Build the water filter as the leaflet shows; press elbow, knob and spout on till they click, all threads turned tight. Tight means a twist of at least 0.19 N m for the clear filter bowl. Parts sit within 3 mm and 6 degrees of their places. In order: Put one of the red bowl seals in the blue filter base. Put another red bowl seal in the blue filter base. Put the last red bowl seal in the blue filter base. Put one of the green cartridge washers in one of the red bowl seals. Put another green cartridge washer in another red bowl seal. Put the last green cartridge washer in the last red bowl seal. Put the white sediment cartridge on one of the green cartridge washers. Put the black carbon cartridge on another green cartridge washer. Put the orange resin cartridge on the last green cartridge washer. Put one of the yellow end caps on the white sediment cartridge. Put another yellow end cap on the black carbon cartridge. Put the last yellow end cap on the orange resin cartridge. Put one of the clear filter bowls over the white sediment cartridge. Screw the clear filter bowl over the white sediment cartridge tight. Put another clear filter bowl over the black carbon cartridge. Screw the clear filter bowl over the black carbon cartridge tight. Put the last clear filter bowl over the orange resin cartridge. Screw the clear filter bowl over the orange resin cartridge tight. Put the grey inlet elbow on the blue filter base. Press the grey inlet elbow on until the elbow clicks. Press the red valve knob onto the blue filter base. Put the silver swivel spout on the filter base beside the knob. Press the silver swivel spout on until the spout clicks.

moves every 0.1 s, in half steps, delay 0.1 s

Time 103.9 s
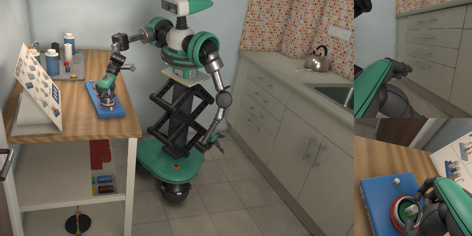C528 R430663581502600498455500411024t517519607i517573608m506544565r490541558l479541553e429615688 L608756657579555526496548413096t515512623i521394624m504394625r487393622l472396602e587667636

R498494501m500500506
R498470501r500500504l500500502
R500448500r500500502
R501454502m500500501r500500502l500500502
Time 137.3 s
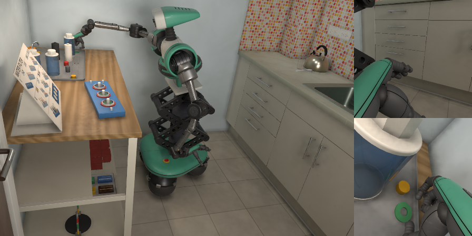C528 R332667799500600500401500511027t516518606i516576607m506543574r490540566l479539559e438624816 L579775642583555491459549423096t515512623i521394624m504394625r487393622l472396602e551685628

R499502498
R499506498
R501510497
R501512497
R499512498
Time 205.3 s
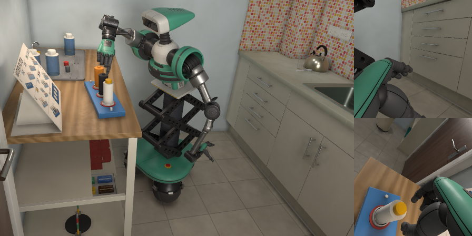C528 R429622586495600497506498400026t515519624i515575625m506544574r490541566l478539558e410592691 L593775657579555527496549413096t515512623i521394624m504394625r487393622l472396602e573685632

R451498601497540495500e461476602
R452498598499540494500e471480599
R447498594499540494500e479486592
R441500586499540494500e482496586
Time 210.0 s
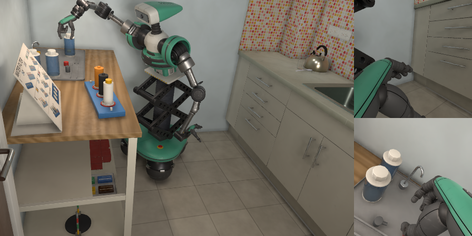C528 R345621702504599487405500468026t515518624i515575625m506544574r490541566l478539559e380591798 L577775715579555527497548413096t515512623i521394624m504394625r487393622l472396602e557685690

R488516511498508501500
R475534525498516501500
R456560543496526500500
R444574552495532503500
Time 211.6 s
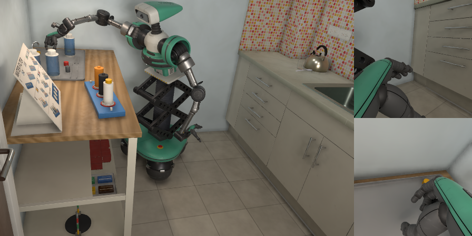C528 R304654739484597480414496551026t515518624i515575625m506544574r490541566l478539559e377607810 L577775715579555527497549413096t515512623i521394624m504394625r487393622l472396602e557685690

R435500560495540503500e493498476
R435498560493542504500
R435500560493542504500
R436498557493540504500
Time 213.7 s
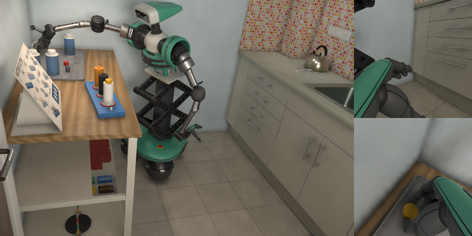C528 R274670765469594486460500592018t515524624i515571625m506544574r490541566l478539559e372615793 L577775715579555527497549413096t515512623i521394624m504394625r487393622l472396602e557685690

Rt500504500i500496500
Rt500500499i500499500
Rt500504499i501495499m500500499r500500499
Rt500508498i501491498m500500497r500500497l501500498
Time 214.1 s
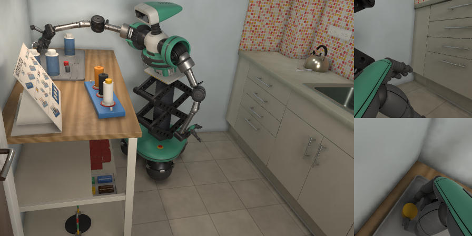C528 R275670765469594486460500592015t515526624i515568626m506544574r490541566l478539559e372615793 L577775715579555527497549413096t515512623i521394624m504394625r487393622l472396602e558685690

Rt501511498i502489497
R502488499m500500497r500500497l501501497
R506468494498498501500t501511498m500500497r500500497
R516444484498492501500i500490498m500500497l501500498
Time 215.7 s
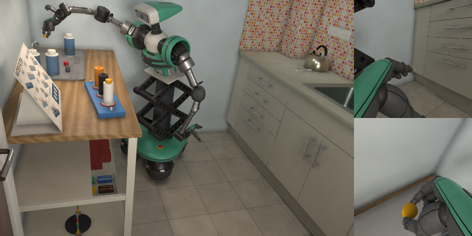C528 R303630734478594473423500563013t515528624i515567625m507545563r490542556l478542551e378599802 L577775715579555527497549413096t515512623i521394624m504394625r487393622l472396602e557685690

R573492422500462500500
R572498420500462500500e501492490
R572500420500464500500e503488485
R574500419499464498500e503488480
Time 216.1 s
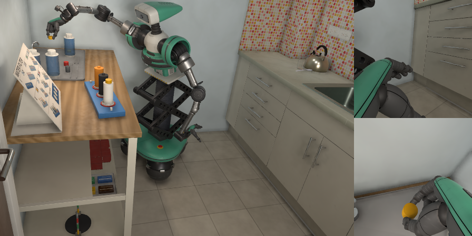C528 R316628721484594470410499545013t515528624i515567625m507545563r490542556l478542551e378597801 L577775715579555527497549413096t515512623i521394624m504394625r487393622l472396602e557685690

R574500419499464498500
R565498429499466498500
R553500443500474500500
R533500465500484500500
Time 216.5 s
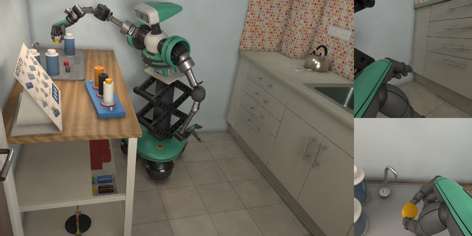C528 R330628704493594467402500521013t515528624i515567625m507545563r490542556l478542551e378595796 L577775715579555527497549413096t515512623i521394624m504394625r487393622l472396602e557685690

R516498484
hold
hold
R498500501
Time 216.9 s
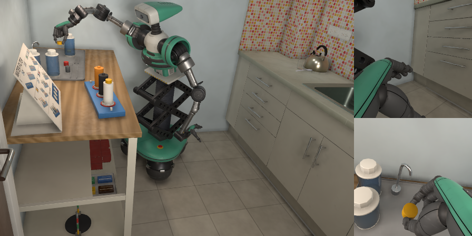C528 R336628698496594466401500511013t515528624i515567625m507545563r490542556l478542551e378595794 L577775715579555527497549413096t515512623i521394624m504394625r487393622l472396602e557685690

B500501500
B500508500
B499520500
B498535500
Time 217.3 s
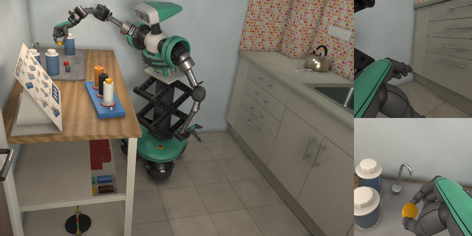C528 R337628697496594466401500511013t515528624i515567625m507545563r490542556l478542551e379595794 L578775714579554527497548412096t515512623i521394624m504394625r487393622l472396602e558685689

B497546500
B497553500
B497553500
B498548500
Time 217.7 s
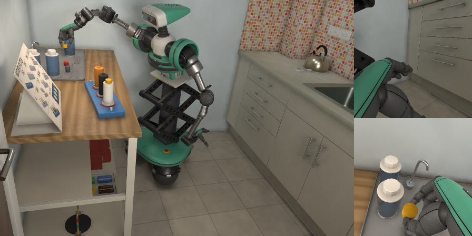C528 R351628683496594466401500511013t515528624i515567625m507545563r490542556l478542551e390595782 L591775700579555527497549413096t515512623i521394624m504394625r487393622l472396602e570685677

B498538500
B499524500
hold
hold
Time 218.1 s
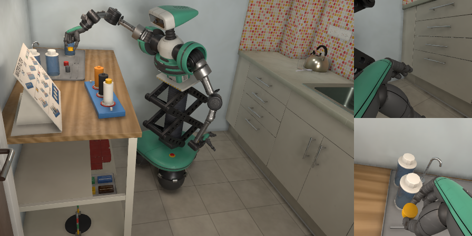C528 R360628673496594467401500511013t515528624i515567625m507545563r490542556l478542551e402595770 L601775691579555528497549413096t515512623i521394624m504394625r487393622l472396602e581685666

hold
hold
R505498497500498500500
hold
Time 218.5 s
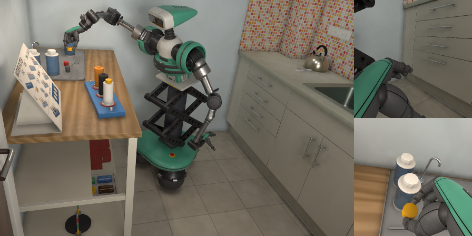C528 R359628674496594466401500511013t515528624i515567625m507545563r490542556l478542551e401595770 L600775691579555527497548413096t515512623i521394624m504394625r487393622l472396602e581685666

hold
hold
R502482492500498500500
R511466478500494500500
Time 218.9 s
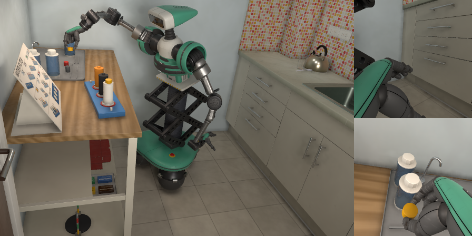C528 R360628674496594466401500511013t515528624i515567625m507545563r490542556l478542551e401595770 L600775691579555527497548413096t515512623i521394624m504394625r487393622l472396602e581685666

R522468446500482500500
R534486414500472500500
R540498395500466500500e506494430
R542500391500464500500e510496428
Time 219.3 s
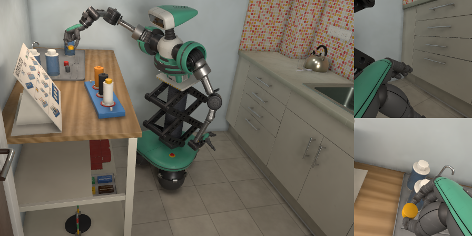C528 R363623664500594466400500500013t515528624i515567625m507545563r490542556l478542551e402593763 L601775691579555527497548413096t515512623i521394624m504394625r487393622l472396602e581685666

R546500394500464500500e512500424
R551500395500464500500t500510498i502489497r500501500e515506425
R557500401498464501500e516508431
R564500406498462501500e519508432
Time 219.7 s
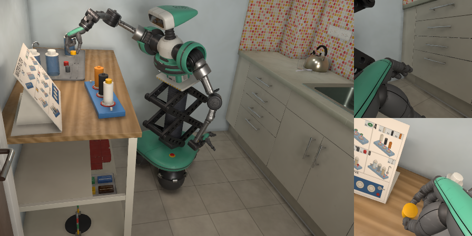C528 R372623643509594468403501475013t515528624i515567625m507545563r490542556l478542551e404593747 L600775691579555527497549413096t515512623i521394624m504394625r487393622l472396602e581685666

R575500414498462501500
R584500421500462500500
R589498429500464500500
R593500436500464500500e525506451
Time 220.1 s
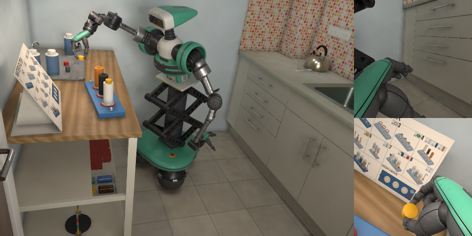C528 R387623625517594471413500451013t515527625i515566625m507545563r490543556l478542551e409595734 L600775691579555527497548413096t515512623i521394624m504394625r487393622l472396602e581685666

R598500442498464501500e525504458
R602498445497464499500e528504459
R602500449499466498500
R596504450500468500500
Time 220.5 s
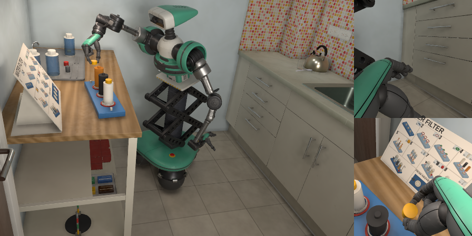C528 R409623611524594476430500428013t515527625i515566625m507545563r490543556l478542551e414596725 L600775691579555527497548413096t515512623i521394624m504394625r487393622l472396602e581685666

R567520464500478500500
R534534483500488500500
R508528498
hold
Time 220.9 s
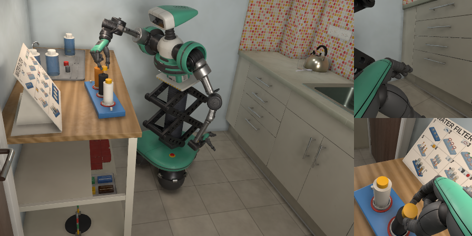C528 R421628605527594481441500420013t515527625i515566625m507545563r490543556l478542551e418599718 L600775691579555527497549413096t515512623i521394624m504394625r487393622l472396602e581685666

hold
hold
R497504499497500499500
R495510498495500498500
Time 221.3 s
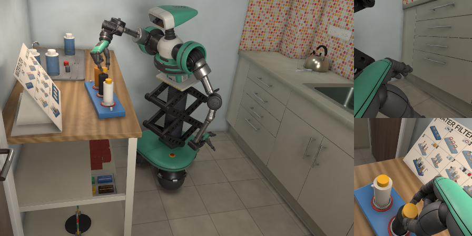C528 R421628605527594480441500420013t515527625i515566625m507545563r490543556l478542551e418600718 L600775691579555527497549413096t515512623i521394624m504394625r487393622l472396602e581685666

R493516499495500498500
R496518500t502511497
R498524501
R500524500
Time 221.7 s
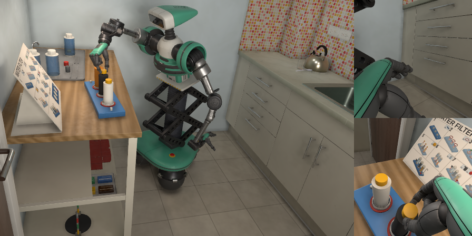C528 R420632605528593478441498420013t515527624i515566625m507545563r490543556l478542551e416602719 L600775691579555527497549413096t515512623i521394624m504394625r487393622l472396602e581685666

R500516500
R500512500500500500500e500496500
hold
hold
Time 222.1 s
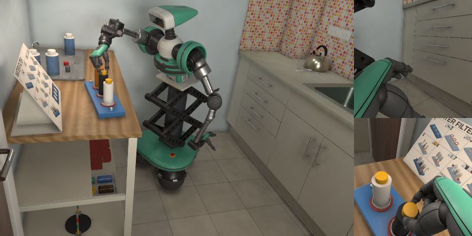C528 R420633605528593477441498420012t516528624i515566625m507545563r490543556l478542551e415602720 L601775691579555527497548413096t515512623i521394624m504394625r487393622l472396602e581685666

hold
R500504500t500512497i502488497
R502500499t500509498i501491498
R502500499t500503499i500497499
Rt500499500i500501500
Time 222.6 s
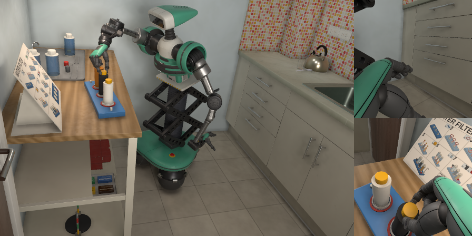C528 R420633605528593477441498420012t516528624i516566625m507545563r490543556l478542551e415602720 L600775691579555527497549413096t515512623i521394624m504394625r487393622l472396602e581685666

Rt500499500i500501500
Rt500498500i500502500
R500500500t500498500i500502500
Rt500494500i500505500m500500502r500499501l500499501
Rm500499505r500497503
Rm500500506r500498506l501498505
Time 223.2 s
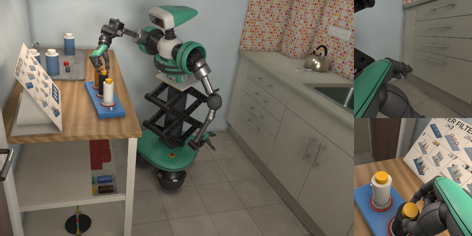C528 R420633605528593477441498420020t516523624i516571625m507545564r490542556l478541551e415602720 L600775691579555527497549413096t515512623i521394624m504394625r487393622l472396602e581685666

Rm500500506r500499504l501499504
R500496500t499499500m500500506r500500503
R500480500m500499505r500500502l501498503
R500464500t499503500i499498500r500500505l500499504
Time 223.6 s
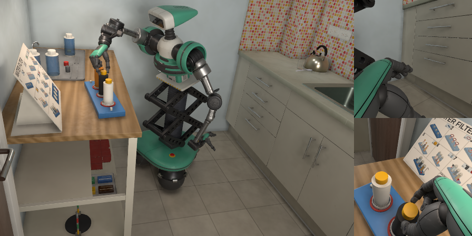C528 R420633605528593477441498420023t515520624i515573625m507544572r490540562l479540555e415602720 L600775691579555527497549413096t515512623i521394624m504394625r487393622l472396602e581685666

R500470500t500505500i500496500
R499486498i500496500
Rt500504500i500496500
Rt500503500i500496500
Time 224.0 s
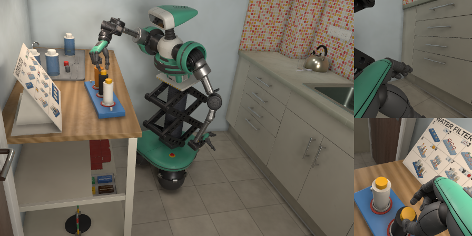C528 R419628605528593477441498420017t515525624i515570625m507543574r490540566l478539559e417600719 L600775691579555527497549413096t515512623i521394624m504394625r487393622l472396602e581685666

Rt500503500i500496500
Rt500503500i500496500
Rt500503500i500496500
Rt500503500i500496500
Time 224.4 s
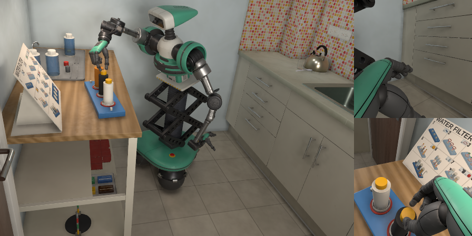C528 R420628605528593477441498419011t515528624i515565625m507543574r490540566l478539559e417600719 L600775691579555527497549413096t515512623i521394624m504394625r487393622l472396602e581685666

Rt500504500i500496500
Ri500495500
Rt500504500i501495500
Rt500504500i501495500
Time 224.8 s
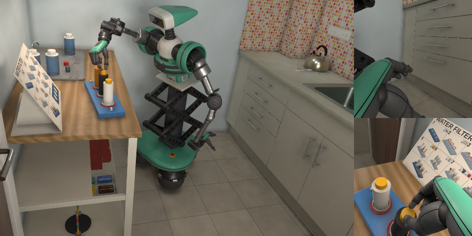C528 R419628605528593477441498420005t515532624i516560625m507543574r490540566l478539559e417600719 L600775691579555527497549413096t515512623i521394624m504394625r487393622l472396602e581685666

Rt500504500i501495500
R500502500t499504500i500495500
R499508503t499504500i500495500
R499512503t500504500i500496500
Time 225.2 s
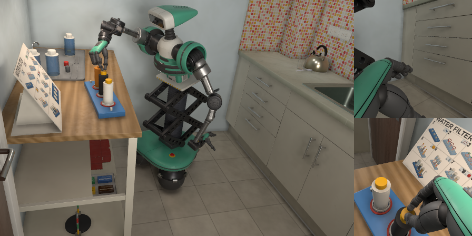C528 R419628605528593477441498420000t515537624i516554626m507543574r490540566l478539559e417600719 L600775691579555527497549413096t515512623i521394624m504394625r487393622l472396602e581685666

R498514501t500504500
R499518498t499504500
R498520497t499503500
R499522498t499506498i501493498r500500499
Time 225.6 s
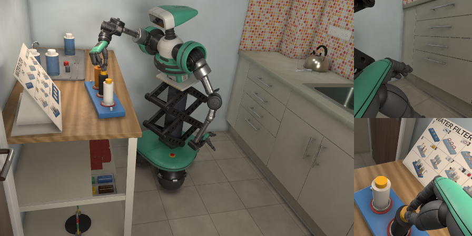C528 R419629605528593476441497420000t516539625i517552626m507543574r490540566l478539559e416601719 L601775691579555527497548413096t515512623i521394624m504394625r487393622l472396602e581685666

R501522497500500500500t500512496i502488496m500500497r500500497l501501498
R501520497t501516494i503484494
R498502497m500500497r500500497l501501497
R499502494t500513495i502488495m500500497r500500497
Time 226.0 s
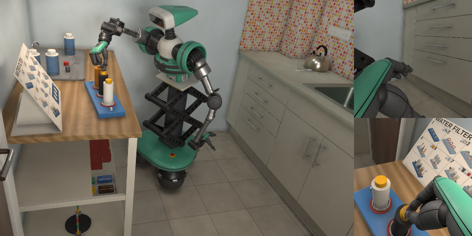C528 R419629606528593476441497420000t516540625i517550625m507543571r490540564l479540557e415601720 L601775691579555527497548413096t515512623i521394624m504394625r487393622l472396602e581685666

Rt500510497i502492497m500500497l500500498
Rt500513495i502488495m500500497r500500497l500500498
Rt501516494i503486494m500500497l500500498
Rm500500497r500501497l500501498
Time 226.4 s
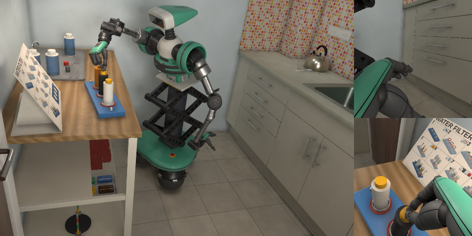C528 R419629605528593476441497420000t516540624i517550625m507544568r490540561l479540555e416601719 L600775691579555527497548413096t515512623i521394624m504394625r487393622l472396602e581685666

R502500499m500500497l500501498
R502486499501500502500t501514495i496488495m500500497r500501498l500501498
R501472497i495491496m500501498r500501498l500501498
R502474499
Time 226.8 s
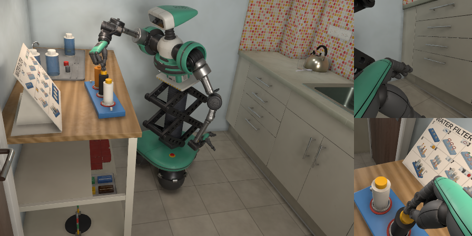C528 R419628605527593477441497420000t511548622i521545624m507544564r490541558l478541552e416601719 L600775691579555527497549413096t515512623i521394624m504394625r487393622l472396602e581685666

Rt505496502i497503501m500500502r500501501l500500501
Rt506495502i498505501m500499505r500499504l501498504
Rt507496502m500499507r500499506l501498505
Rt507497502m500500506r500499506l501498505
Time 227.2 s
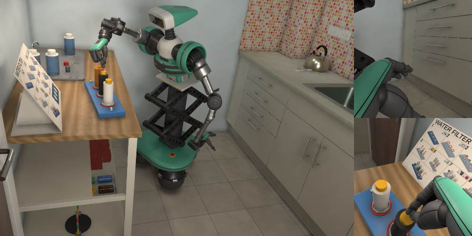C528 R420625605527593477441497420000t508545622i518546624m507544566r490542558l478541553e417600718 L600775691579555527497549413096t515512623i521394624m504394625r487393622l472396602e581685666

Ri500505502m500500505l500499504
Rt506498501i500506502r500500503
Rt506497501i500506502
Ri500505502m500500501l500500501
hold
Rt505497501i500504501
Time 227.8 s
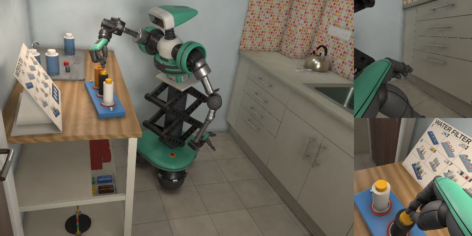C528 R420625605527593477441497420000t508544622i518547624m507543573r490541565l479539559e417600719 L600775691579555527497549413096t515512623i521394624m504394625r487393622l472396602e581685666

R500500500t505500500i501501500m500500499r500500499l500501499
R502508495m500500497r500500497l501501498
R503518489499500498500l501500497
R503518489m500500497r500500497l500500498
Rm500500498l500500498
